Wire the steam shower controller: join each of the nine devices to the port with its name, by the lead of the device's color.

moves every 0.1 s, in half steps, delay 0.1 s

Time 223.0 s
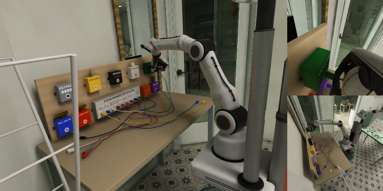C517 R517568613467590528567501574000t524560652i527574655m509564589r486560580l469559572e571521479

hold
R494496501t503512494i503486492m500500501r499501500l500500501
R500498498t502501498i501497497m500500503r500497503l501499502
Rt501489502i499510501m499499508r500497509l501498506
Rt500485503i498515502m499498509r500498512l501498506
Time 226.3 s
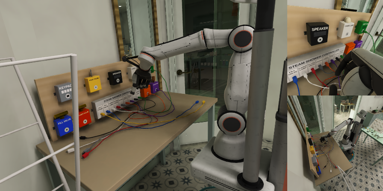C517 R473578513458591504508499600017t524540655i524593657m509562605r486557594l469555585e598510440

R435520419498480500500
R435520421498478500500
R435520421496478503500
R433522422496480503500
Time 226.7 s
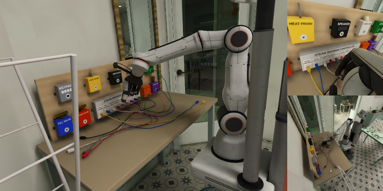C517 R459583495458591497493499600017t524540655i524593657m509562605r486557594l469555585e593510442

R434522424498480500500
R434522424498480500500
R431524422498480502500
R430526424498480502500
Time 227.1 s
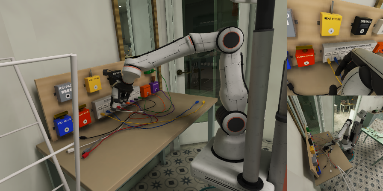C517 R444588478459591492479500598017t524540655i524593657m509562605r486557594l469555585e583510443

R430526426498480502500
R430526428498480502500
R430528428498480502500
R428530429498480502500
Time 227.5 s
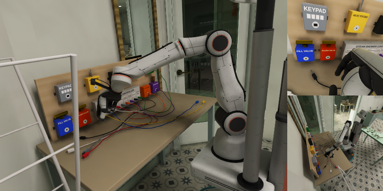C517 R429594462461591486465500594017t524540655i524593657m509562605r486557594l469555585e571513442

R427532429498478502500
R429536433498480502500
R430540435498480502500
R431546442498482502500
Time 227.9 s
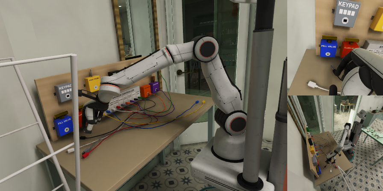C517 R414602447463591480451500587017t524540655i524593657m509562605r486557594l469555585e557518440

R438552453498486502500
R455552470498492502500
R477546488
R492526500
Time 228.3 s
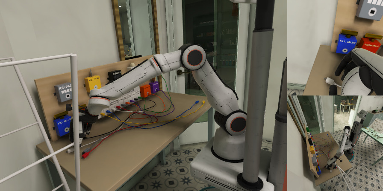C517 R404613440465591477445500584017t524540655i524593657m509562605r486557594l469555585e546523438

hold
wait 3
R502498500
hold
R500498502
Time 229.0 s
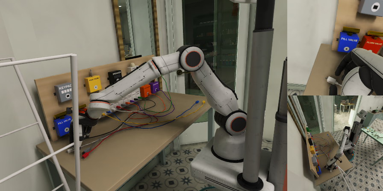C517 R403614440464590477446500584017t524540655i524593657m509562605r486557594l469555585e546524438

hold
hold
hold
R501506504t500502500i500499500
R498516509t500505498i500495498m500500499r500500499l501500499
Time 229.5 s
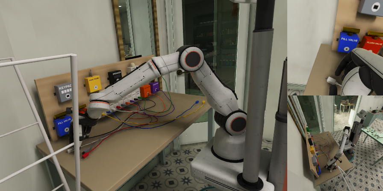C517 R403615440464590477446500584016t524540655i524593657m509562605r486557594l469555585e545524438

R498522511t500502500i500498500m499500500r500499500l501500500
R497520507t500502499i500497499m499500500r500500499
R499518504t501508497i502491496m500500497r500501497l500501497
R502516502t500501501i500498501m500500501r500500501l500500501
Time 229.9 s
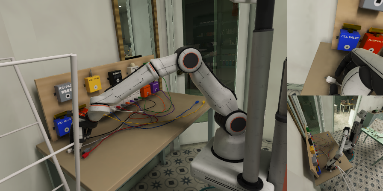C517 R402620442464590476445500584011t525544653i525590656m508562605r486557593l470555584e543525439

R504508501t500503500i500496500m501500500r500500499l500500499
R502500500t499497502i499503502m500500502r500500502l500499502
hold
R502498500
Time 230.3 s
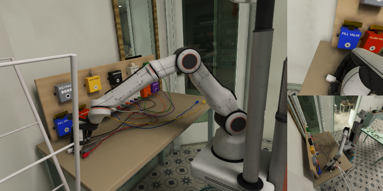C517 R402621442464590477446500584007t524546654i525587656m509561605r486557593l470555584e542526439

Rt500503501i500498501
Rt500506501i500496501
Ri500495500
Ri501495500
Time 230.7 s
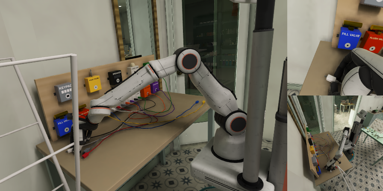C517 R402621442464590477446500584002t525550655i525585657m509561605r486557594l469555585e542526439

Rt500499499i500498499
Rt500505497i501494497m500501497r500500497l501501497
Rt501510495i502489494m500500495r500500496l501501496
Rt501508496i502492496r500500496
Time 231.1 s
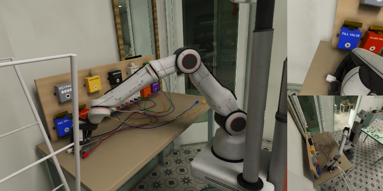C517 R402621442464590477446500584000t525551654i526583656m509562602r486557591l470556582e542526439

Rt501505498i501495498m500500495r500500496l501501496
Rm500500496r500500496
Rm500500496r500500496l501501497
Rm500500496r500501496l500501497
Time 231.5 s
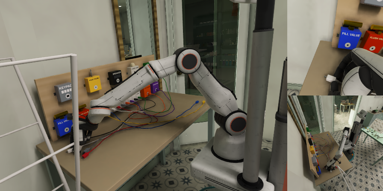C517 R402621442464590477446500584000t525551654i526583656m509562596r486557586l470557578e542526439

Rm500500496r500501496l500501497
Rm500500496r499501496l500501497
R502494500m500501497r499501497l500501497
R506480501
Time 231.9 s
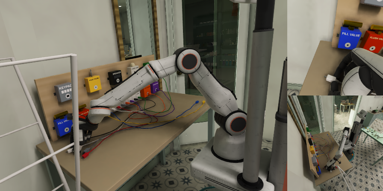C517 R402621442464590477446500584000t525551654i526583656m509562591r486558582l469559574e542526439

R511460504m500502498r500502498
R528442517500504500500
R545434532500510500500
R560434545500516500500i501494497r499502499
